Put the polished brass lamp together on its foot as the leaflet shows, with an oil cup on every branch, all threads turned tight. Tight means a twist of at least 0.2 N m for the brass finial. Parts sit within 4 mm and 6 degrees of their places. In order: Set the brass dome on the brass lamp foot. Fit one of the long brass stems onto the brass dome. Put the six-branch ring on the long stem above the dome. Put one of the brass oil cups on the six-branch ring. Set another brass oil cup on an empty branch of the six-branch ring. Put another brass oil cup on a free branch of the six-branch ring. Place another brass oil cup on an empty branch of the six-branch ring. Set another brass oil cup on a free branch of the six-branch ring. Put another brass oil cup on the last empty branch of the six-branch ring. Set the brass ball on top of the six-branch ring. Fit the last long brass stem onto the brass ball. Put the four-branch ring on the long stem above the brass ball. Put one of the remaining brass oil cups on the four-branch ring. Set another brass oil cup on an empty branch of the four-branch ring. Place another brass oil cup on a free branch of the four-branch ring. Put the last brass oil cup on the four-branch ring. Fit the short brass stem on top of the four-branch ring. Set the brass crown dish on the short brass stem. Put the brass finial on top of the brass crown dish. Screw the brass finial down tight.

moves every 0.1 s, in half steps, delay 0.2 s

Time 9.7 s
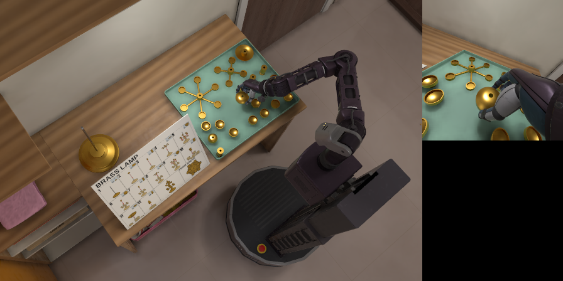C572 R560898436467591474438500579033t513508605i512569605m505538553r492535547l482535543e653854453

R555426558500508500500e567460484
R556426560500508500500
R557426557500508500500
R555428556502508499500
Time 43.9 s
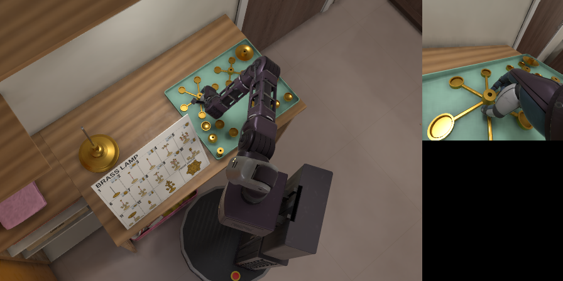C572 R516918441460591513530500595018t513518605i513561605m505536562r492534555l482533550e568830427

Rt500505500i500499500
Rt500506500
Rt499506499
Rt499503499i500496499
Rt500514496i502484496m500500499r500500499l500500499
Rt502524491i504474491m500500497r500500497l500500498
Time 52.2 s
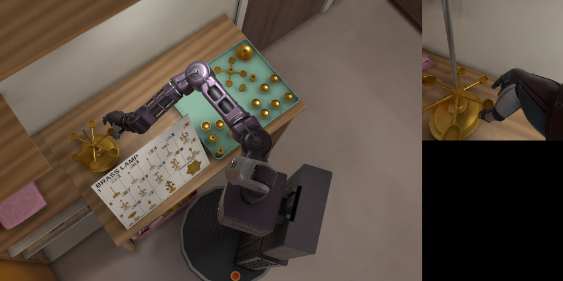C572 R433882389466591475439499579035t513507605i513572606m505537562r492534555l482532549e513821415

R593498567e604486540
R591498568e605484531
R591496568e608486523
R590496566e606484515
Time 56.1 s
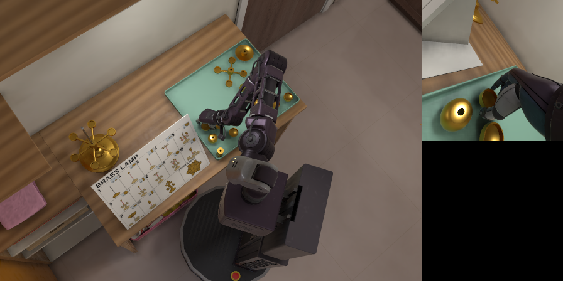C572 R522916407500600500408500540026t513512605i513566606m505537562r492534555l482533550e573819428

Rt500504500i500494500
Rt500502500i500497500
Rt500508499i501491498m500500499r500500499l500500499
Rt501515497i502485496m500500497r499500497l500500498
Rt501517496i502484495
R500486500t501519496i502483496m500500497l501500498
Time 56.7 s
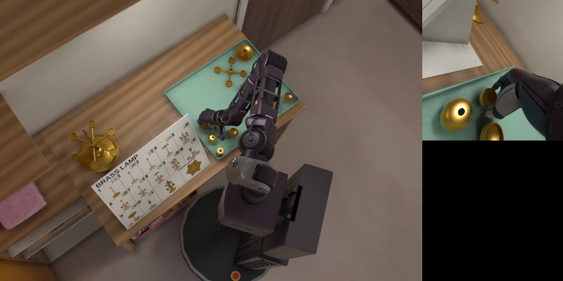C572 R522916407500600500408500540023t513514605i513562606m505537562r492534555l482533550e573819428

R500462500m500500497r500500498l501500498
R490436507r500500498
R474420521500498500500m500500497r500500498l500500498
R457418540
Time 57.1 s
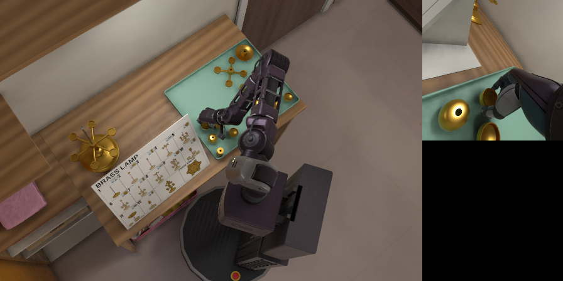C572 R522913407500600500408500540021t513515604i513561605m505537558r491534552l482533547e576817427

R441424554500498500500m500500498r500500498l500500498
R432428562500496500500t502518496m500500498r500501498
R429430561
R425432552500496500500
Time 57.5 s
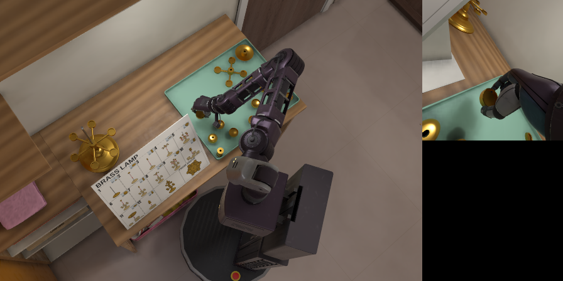C572 R512895417500600500408500538021t512515604i513561605m506537555r492534550l482533545e585810425

R416434537m500501499r500501498l500501499
R406440515501496502500
R400450489501496502500
R401462462500496500500
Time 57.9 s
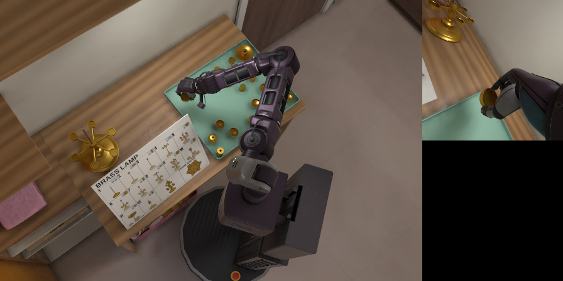C572 R498882426500600500407500536021t512515604i513561605m506537554r492535548l482533544e580810426

R408476439500496500500
R414488423502496499500
R419496414
R422498413501498502500
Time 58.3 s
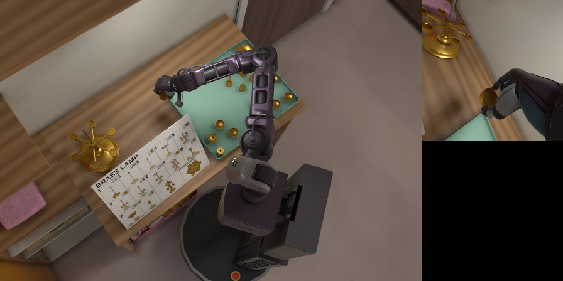C572 R476874418500600500406500533022t512515604i513561605m505538553r492536547l482534543e558817430

R421498411501496502500
R424498412t503517496r500501500l500501499
R424500412500496500500
R423500410
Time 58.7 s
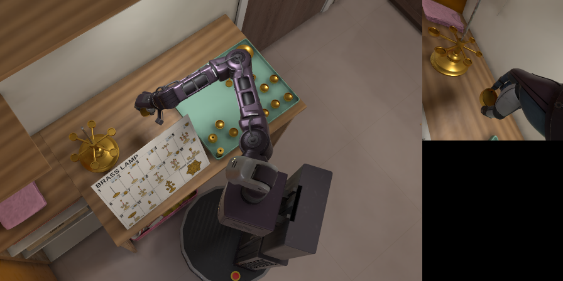C572 R459874399500600501405500531022t512515604i513561605m505538553r492536547l482534543e537824426

R423498410501496502500
R424498412e404496450
R424498412500498500500e404474445
R423496414500496500500e410472438
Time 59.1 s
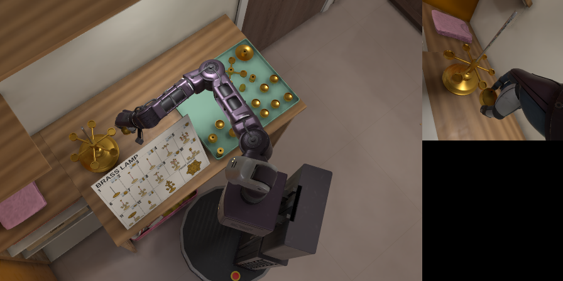C572 R445874383500600500404500529021t514516604i513561606m505538553r492536547l481535542e521828419

R419496416e419490429
R413500426501496502500e423502419
R404502441501496502500e433500416
R398502465499496503500e441504415
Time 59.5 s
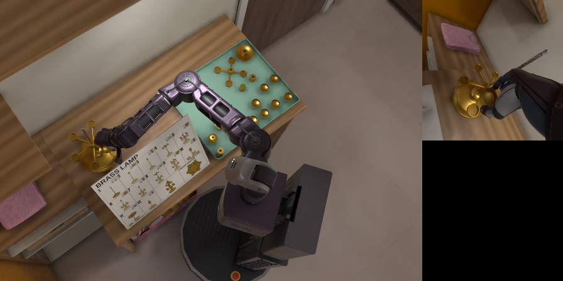C572 R426874363500600500404500527021t514516604i513561606m505538553r492536547l481535542e498824400

R396502495499496503500e453508418
R410512519
R436526529501498502500
R463536526
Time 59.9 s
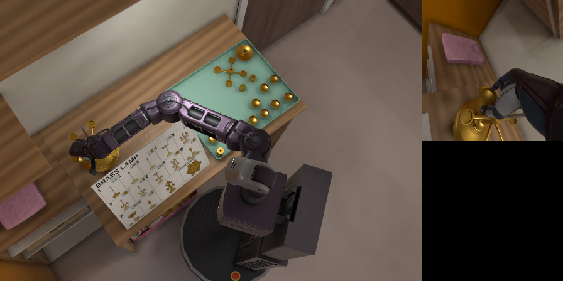C572 R407875357500600500403500524021t514516604i513561606m505538553r492536547l481535542e489824386

R484542514
R496536506
R501520502
hold
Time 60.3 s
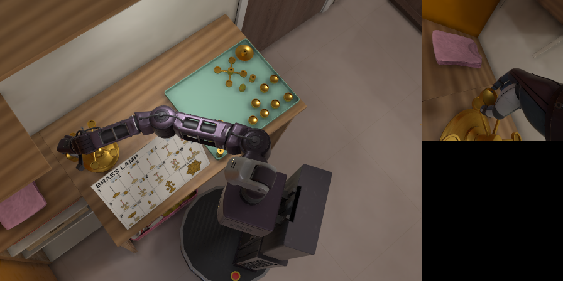C572 R398883362500600500403500523021t514516604i513561606m505538553r492536547l481535542e485829375

hold
hold
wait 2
R504498498
hold
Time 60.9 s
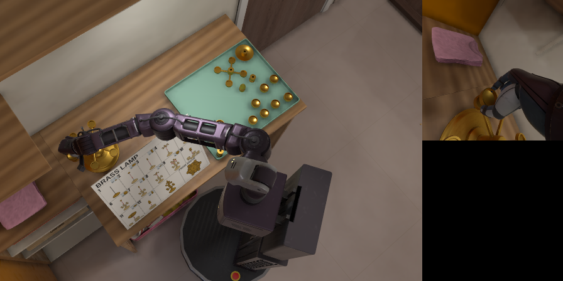C572 R398884362500600500403500523021t514516604i513561606m505538553r492536547l481535542e485829375

hold
hold
R503504497
R505510496
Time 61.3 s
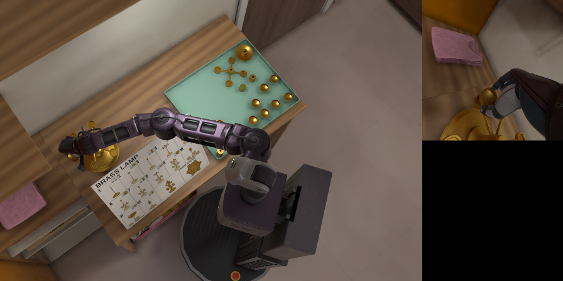C572 R398885362500600500403500523021t514516604i513561606m505538553r492536547l481535542e485829375

R505514496
R503514497t500513498i501487497
R501510497t500504499i500495499
R502506499t500499500i500501500
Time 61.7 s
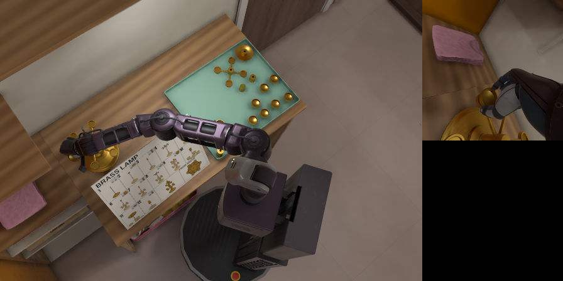C572 R398887362500600500403500523021t514516604i513561606m505538553r492536547l481535542e486831375

Rt500497500i500503500
Rt500495500i500505500
Rt499492500i500509500m500499504r500498502l500499503
Rt499495500i500506500m500500505r500499502l500499502
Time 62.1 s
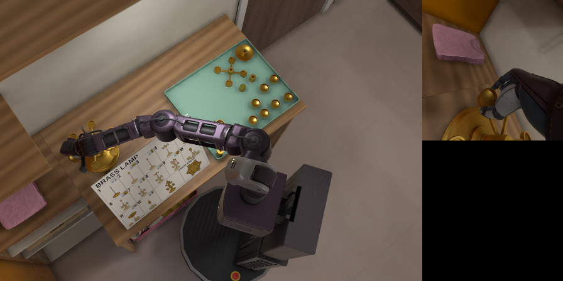C572 R398888362500600500403500523026t514512604i513565606m505538553r492536547l481535542e486831374

Rt499498500m500500505r500498505l501498505
R503486497m500500505r500499503l500499502
R503464497m500499504l501498503
R511438491498498501500t500499500i500501500m500499503r500500502l501499502
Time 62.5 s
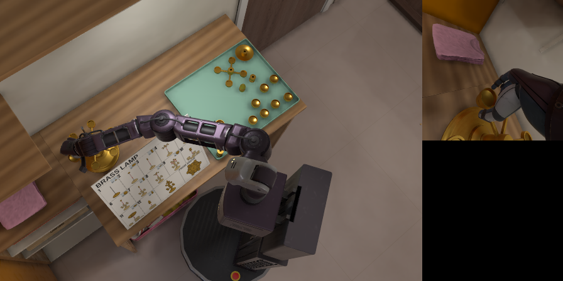C572 R398888362500600500403500523034t513508604i513571606m505537558r492534551l482533546e486831374

R524420480498494501500
R537408474496490500500e518456558
R542402472494488501500r500500502l500500501e519452555
R550400475493488499500e519452551
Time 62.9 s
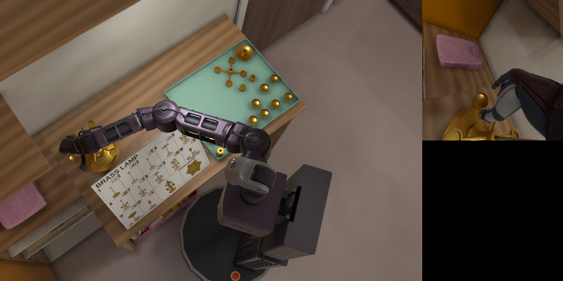C572 R401875359499600499402499521034t513507604i513571606m505536562r492534553l482532548e487827381

R558404482493488499500
R567410498493486499500r500500501l500501501
R576420518493484499500
R582436539493484499500e563460579
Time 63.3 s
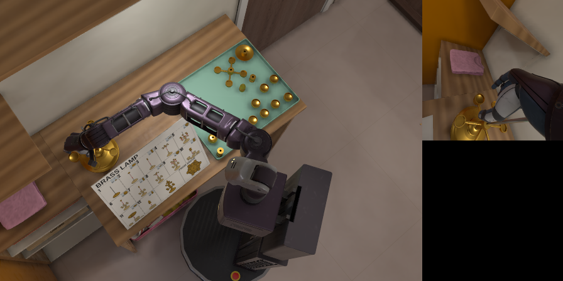C572 R412855356498600494401499512035t513507604i513572606m505536562r492534555l482532549e491817392

R584456558491486500500
R585474569491486500500
R582488577492486497500
R580496582494488496500e595500564
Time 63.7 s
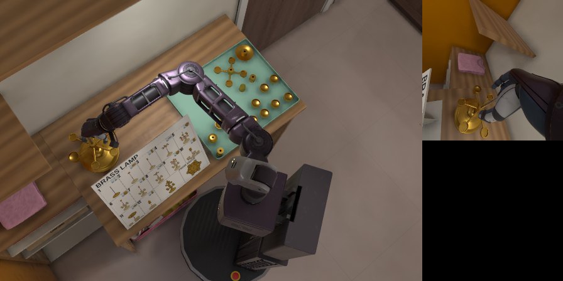C572 R431843367498599488400498501035t513507604i513572606m505536562r492534555l482533550e508811412

R578500583495488498500e598498556
R577500581493488499500e600508544
R578500583493488499500
R576500584495488498500
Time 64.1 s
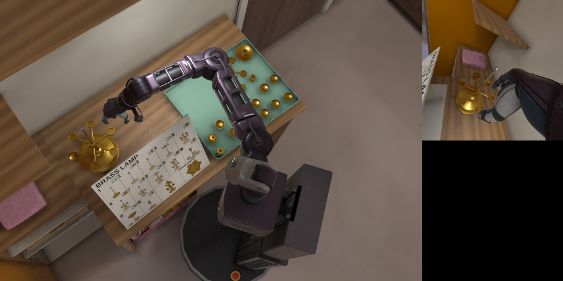C572 R445842383500599485400499493035t513507604i513572606m505536562r492534555l482533550e523811422

R576498584495488498500
R576498584495488498500
R576500584495490498500
R575500582493490499500
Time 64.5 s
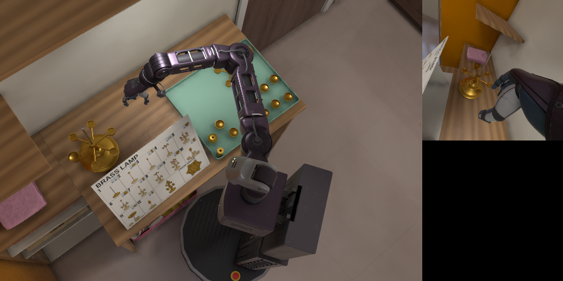C572 R462842403503598480401499483035t513507604i513572606m505536562r492534555l482533550e548813429

R577500581493488499500
R580508578494488496500
R583518570494486496500
R587532555494486496500
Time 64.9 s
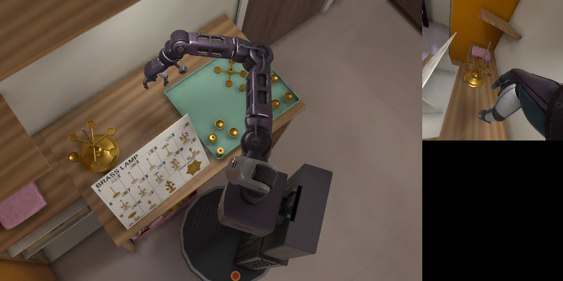C572 R476842418505597476403499477035t513507604i513572606m505536562r492534555l482533550e560812430

R590546538495486498500
R587560517495486498500
R581572498494486496500
R573580482494486496500
